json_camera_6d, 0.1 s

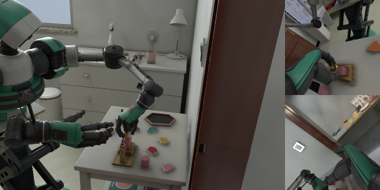R -143 74 820, 59 -24 78, 80 32 -51, 96, tips 15 -12 123, 21 106 124, 4 106 125, -13 107 122, -28 104 102. L -64 159 1139, -4 91 41, 92 -13 38, 29, tips 14 -24 124, 23 -68 125, 6 -68 126, -10 -43 55, -22 -42 50. Camera 708, 4 -91 -41
{"right": {"position": [-0.143, 0.074, 0.820], "rotation": [0.129, -0.917, -0.377, 0.801, 0.320, -0.506], "gripper": 0.096, "thumb": [0.015, -0.012, 0.123], "index": [0.021, 0.106, 0.124], "middle": [0.004, 0.106, 0.125], "ring": [-0.013, 0.107, 0.122], "little": [-0.028, 0.104, 0.102]}, "left": {"position": [-0.064, 0.159, 1.139], "rotation": [-0.401, -0.392, 0.828, 0.915, -0.129, 0.382], "gripper": 0.029, "thumb": [0.014, -0.024, 0.124], "index": [0.023, -0.068, 0.125], "middle": [0.006, -0.068, 0.126], "ring": [-0.010, -0.043, 0.055], "little": [-0.022, -0.042, 0.050]}}

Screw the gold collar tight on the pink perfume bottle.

{"right": {"position": [-0.143, 0.074, 0.820], "rotation": [0.128, -0.917, -0.377, 0.800, 0.320, -0.507], "gripper": 0.096, "thumb": [0.015, -0.012, 0.123], "index": [0.021, 0.106, 0.124], "middle": [0.004, 0.106, 0.125], "ring": [-0.013, 0.107, 0.122], "little": [-0.028, 0.104, 0.102]}, "left": {"position": [-0.065, 0.159, 1.140], "rotation": [-0.750, -0.301, 0.589, 0.660, -0.280, 0.697], "gripper": 0.030, "thumb": [0.014, -0.024, 0.124], "index": [0.024, -0.069, 0.125], "middle": [0.006, -0.070, 0.125], "ring": [-0.010, -0.042, 0.057], "little": [-0.021, -0.039, 0.053]}}
